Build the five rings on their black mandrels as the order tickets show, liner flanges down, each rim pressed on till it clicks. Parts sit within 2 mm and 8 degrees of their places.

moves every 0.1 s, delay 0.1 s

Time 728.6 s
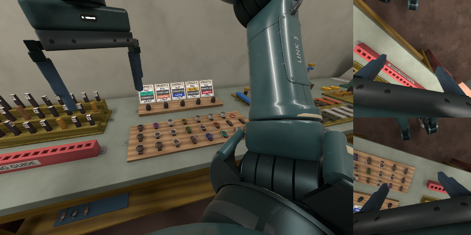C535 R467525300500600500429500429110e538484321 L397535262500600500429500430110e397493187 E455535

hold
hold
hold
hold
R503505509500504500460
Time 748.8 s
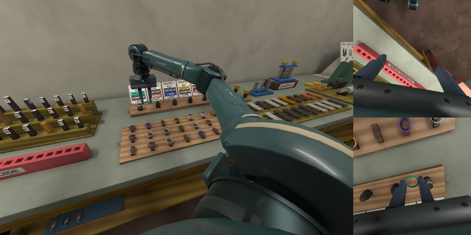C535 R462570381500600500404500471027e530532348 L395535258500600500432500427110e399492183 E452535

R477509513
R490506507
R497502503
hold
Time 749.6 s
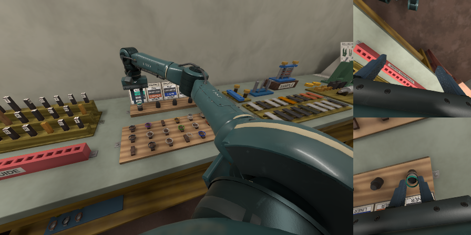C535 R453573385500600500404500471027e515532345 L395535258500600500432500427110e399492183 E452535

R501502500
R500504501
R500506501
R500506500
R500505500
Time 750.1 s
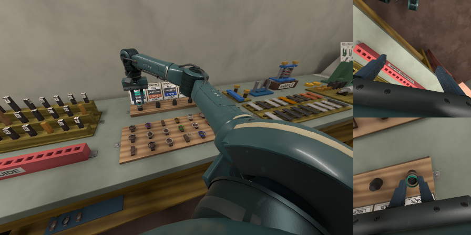C535 R453574385500600500404500471027e515533346 L395535258500600500432500427110e399492183 E452535

R500504500500500500511
hold
hold
hold
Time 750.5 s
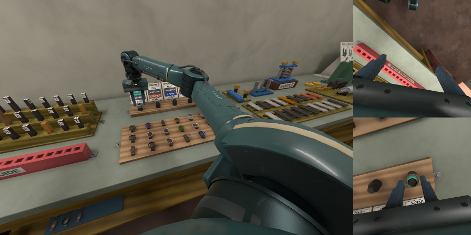C535 R453576385500600500404500471036e516533346 L395535258500600500432500427110e399492183 E452535

hold
hold
R500495500
R501490498
R504488490
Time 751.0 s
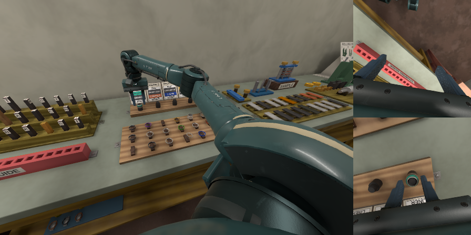C535 R453575385500600500404500471038e516533346 L395535258500600500432500427110e399492183 E452535

R509488480
R515491468
R520494458
R521498453e536501504
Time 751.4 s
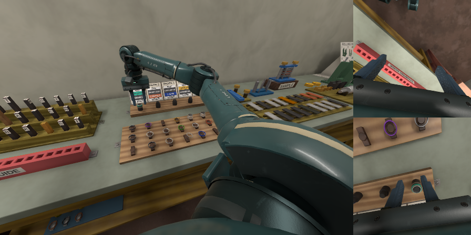C535 R458570375500600501404500471038e524532347 L395535258500600500432500427110e399492183 E452535

R521500452e532501502
R521503452e528503501
R521505452e525504500
R521509452e523504499
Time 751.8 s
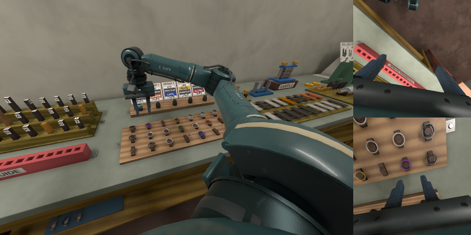C535 R466571357500600501404500471038e538533348 L395535258500600500432500427110e398493183 E452535

R520512455e520503498
R514514467
R509514480
R504509491
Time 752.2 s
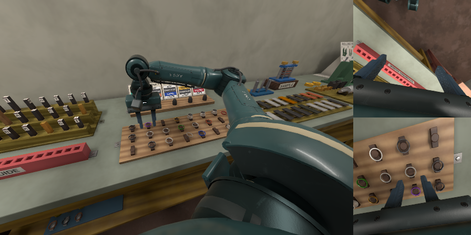C535 R474575338500600501404500471038e546534348 L395534258500600500432500427110e399492183 E452535

R501504497
hold
hold
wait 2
R500506500
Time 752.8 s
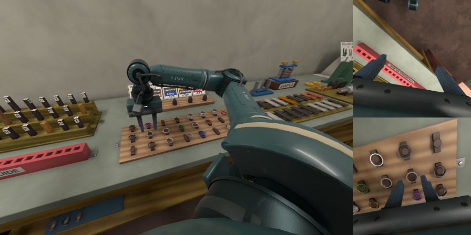C535 R474577336500600500404500471038e547535348 L395534258500600500432500427110e399492183 E452535

R500512500
R500513500
R500510500
R500507500
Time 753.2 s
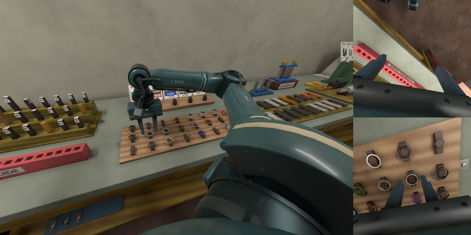C535 R474580336500600500404500471038e548536348 L395534258500600500432500427110e399492183 E452535

R500504501
hold
hold
R500500500500500500487
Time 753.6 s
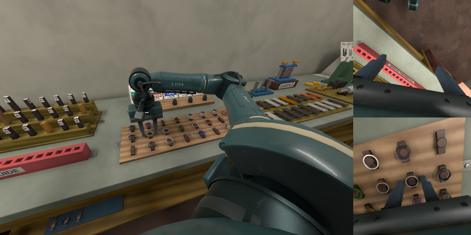C535 R474583337500600500404500471038e548537348 L395534258500600500432500427110e399492183 E452535

hold
hold
hold
R500498500
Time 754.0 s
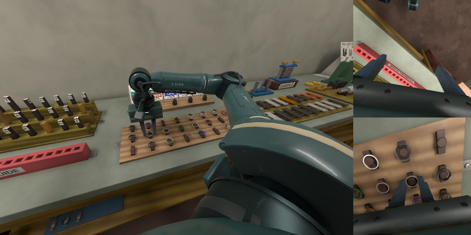C535 R474583337500600500404500471028e548537348 L395534258500600500432500427110e399492183 E452535

R498490504
R495480511
R489476525
R483476538
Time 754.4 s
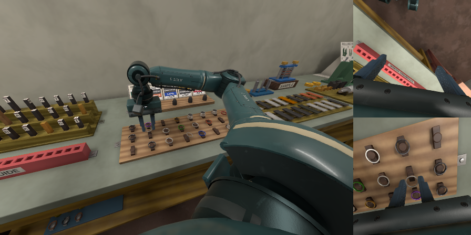C535 R473577340500600500404500471028e547536348 L395534258500600500432500427110e399492183 E452535

R479481547
R478487549
R478493550
R477496551
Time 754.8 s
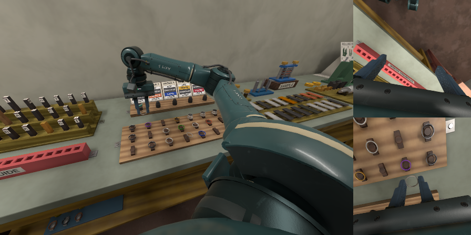C535 R464570360500600499404500471028e538533348 L395534258500600500432500427110e399492183 E452535

R477500550
R478504548
R484509537
R489511525
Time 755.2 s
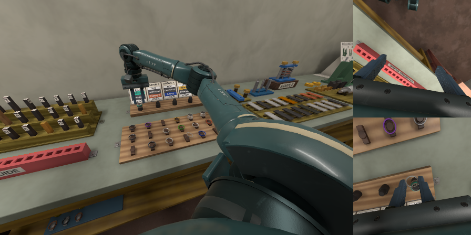C535 R456570378500600499404500471028e522531347 L395534258500600500432500427110e399492183 E452535

R495508513
R498503505
hold
hold
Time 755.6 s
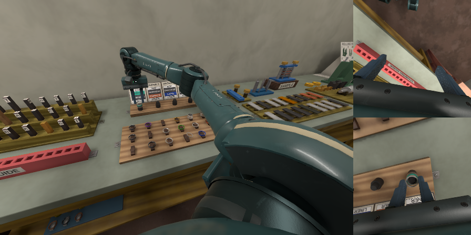C535 R453573385500600500404500471028e515532345 L395534258500600500432500427110e399492183 E452535

R499503501
R499505502
R499505501
R500503500500500500505
R500502500
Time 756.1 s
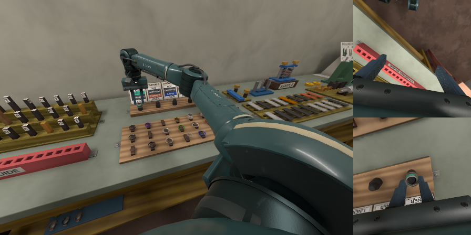C535 R453574386500600500404500471028e515533345 L395534258500600500432500427110e399492183 E452535

hold
hold
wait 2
R500498499
R501496498
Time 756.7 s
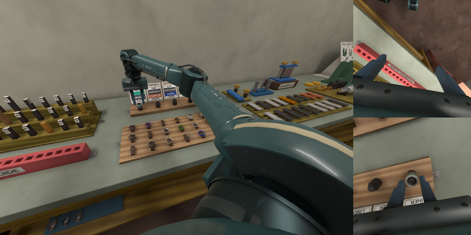C535 R453574386500600500404500471033e515533345 L395534258500600500432500427110e399492183 E452535

hold
hold
hold
R500499500500500500487
hold
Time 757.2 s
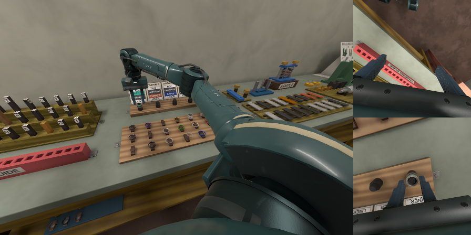C535 R453574385500600500404500471033e515532346 L395534258500600500432500427110e399492183 E452535

hold
hold
R499502500
R500505500
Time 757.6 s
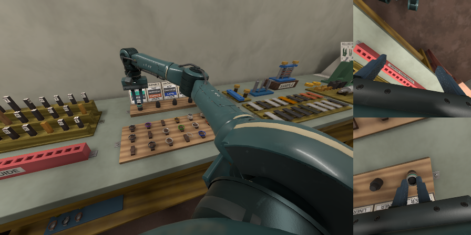C535 R453573385500600500404500471020e515532345 L395534258500600500432500427110e399492183 E452535

R500509500
R501513500
R500518501
R500522501
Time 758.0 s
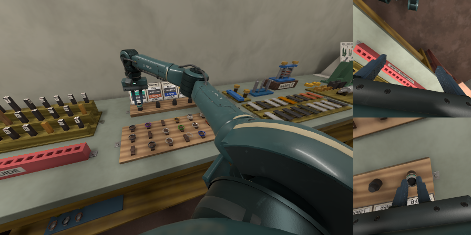C535 R453574385499600501404500471020e516533346 L395534258500600500432500427110e398492184 E452535

R500524501
hold
hold
R500517501
R500510501
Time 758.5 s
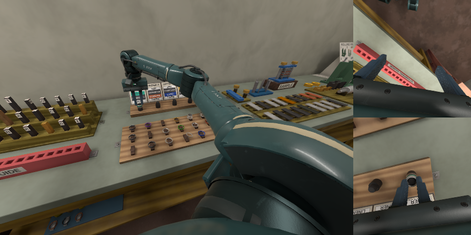C535 R453574386499600502404500471020e515533347 L395534258500600500432500427110e398493184 E452535

R500503501
R502496500
R510491498
R521488494500500501514e528493506
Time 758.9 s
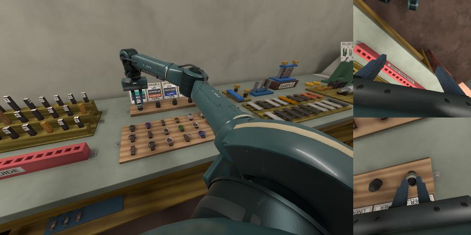C535 R453574385501600500404501471020e515533345 L395534258500600500432500427110e399492183 E452535

R535490490
R547494487
R553497485
R553498485
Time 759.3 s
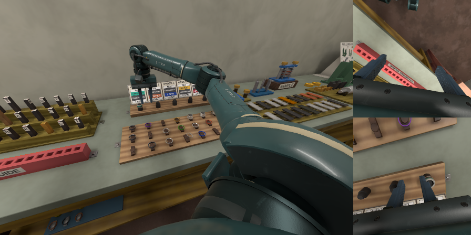C535 R464570382500600501404500471034e533532348 L395535258500600500432500427110e399492183 E452535

R552500485
R554502485
R553504485
R553505485
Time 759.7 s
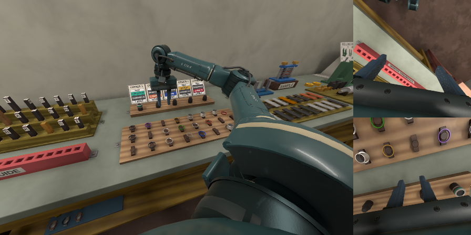C535 R490570374499600500404500471034e557535346 L395535258500600500432500427110e399492183 E452535

R552508485500500499500
R550511486
R538513490
R524513494
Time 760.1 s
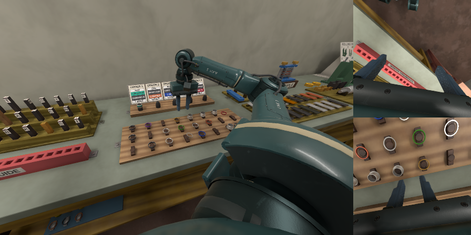C535 R509573368500600501404500471034e577539337 L395535258500600500432500427110e399492183 E452535

R511509497
hold
hold
hold
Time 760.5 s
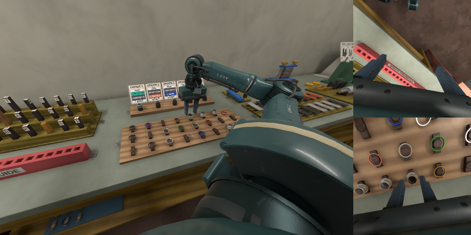C535 R518577366500600500404500471034e583540333 L395535258500600500432500427110e399492183 E452535

R500505500
R501510501
R501510501
R500508500
R500506499
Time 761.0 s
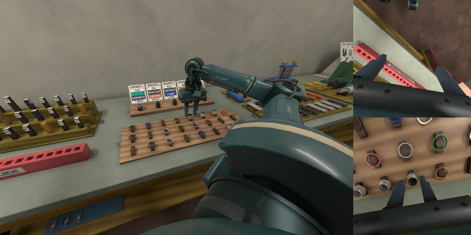C535 R519580366500600500404500471034e584541332 L395535258500600500432500427110e399492183 E452535

R500504500
hold
hold
R500500500500500500487
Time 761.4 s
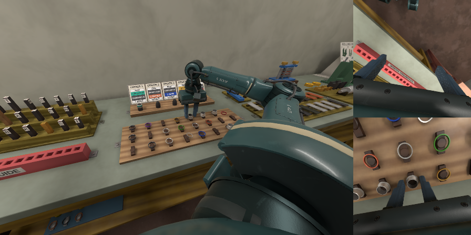C535 R519582366500600500404500471034e584541332 L395535258500600500432500427110e399492183 E452535

hold
hold
hold
R499498500
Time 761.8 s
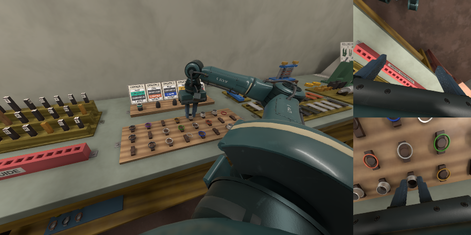C535 R519582366500600500404500471023e584541332 L395535258500600500432500427110e399492183 E452535

R496490502
R491481505
R479476513
R467476520
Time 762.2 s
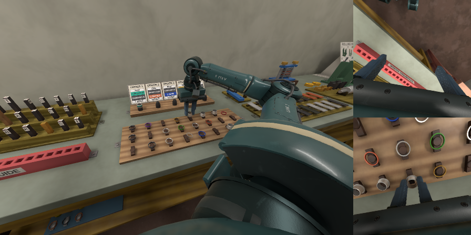C535 R517578367500600500404500471023e582540334 L395535258500600500432500427110e398492183 E452535

R459481524e456489523
R456487526e454486520
R456492527
R455496528
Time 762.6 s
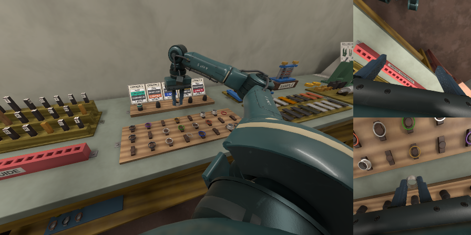C535 R501570377500600500404500471023e564536343 L395535258500600500432500427110e399492183 E452535

R456501527
R457504526
R467509520
R478511514
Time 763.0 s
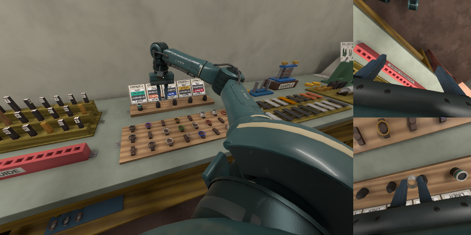C535 R482569388500600500404500471023e542533348 L395535258500600500432500427110e399492183 E452535

R491508507
hold
hold
hold
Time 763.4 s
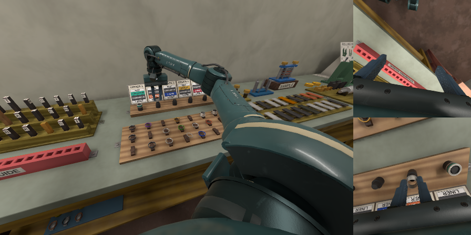C535 R477572392500600500404500471023e535533348 L395535258500600500432500427110e399492183 E452535

R500503500
R500506500
R500508500
R500509500
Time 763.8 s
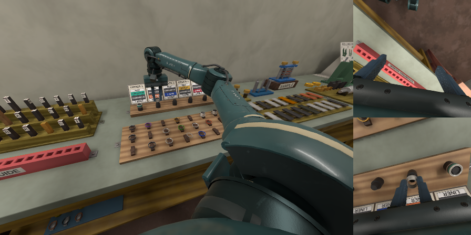C535 R477573392500600501404500471023e535534348 L395535258500600500432500427110e399492183 E452535

R500508500
R500507500
R500505500
R500503500499500500515
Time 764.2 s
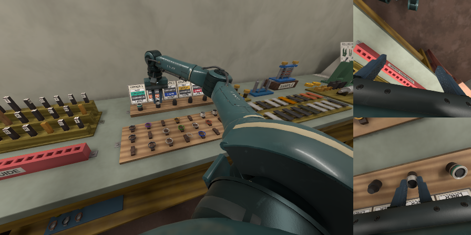C535 R477576392500600501404500471023e536535349 L395535258500600500432500427110e399492183 E452535

hold
hold
hold
hold
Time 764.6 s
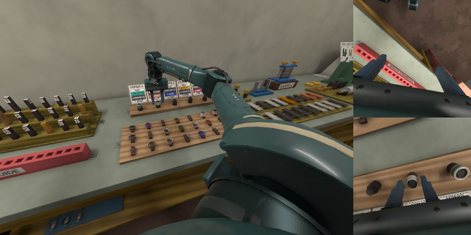C535 R477577392500600500404500471038e536535349 L395535258500600500432500427110e399492183 E452535

hold
R500493500
R502486499
R513484493
R526487485
R539491479
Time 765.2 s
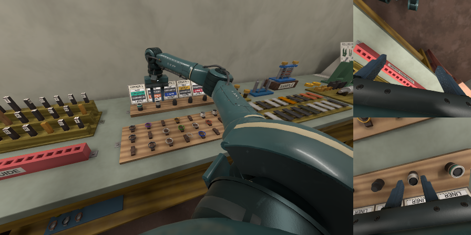C535 R479573391500600500404500471038e538534348 L395535258500600500432500427110e399492183 E452535

R546495474
R549498472500500500500
R549500472
R549501472
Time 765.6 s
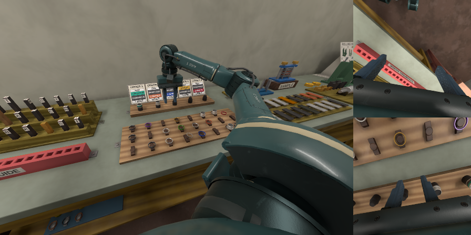C535 R497570380500600501404500471038e560536345 L395535258500600500432500427110e399492183 E452535

R550502472
R549504473
R549506473
R549508472
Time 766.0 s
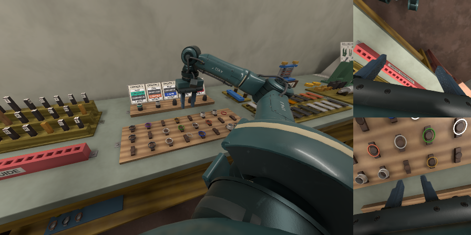C535 R518571368500600501404500471038e580539335 L395535258500600500432500427110e399492183 E452535

R547510474e538512463 Le500500499
R536513480
R523514487
R511509494
